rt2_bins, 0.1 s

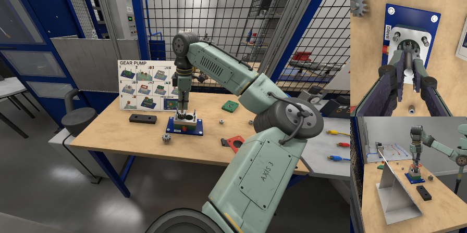R 702 66 989, 0 0 -100, 98 22 0, 12. Base. Camera 240 16 1295, 76 14 -63, 18 -98 0

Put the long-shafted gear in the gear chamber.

0 128 128 127 128 128 130 254 128 128 128
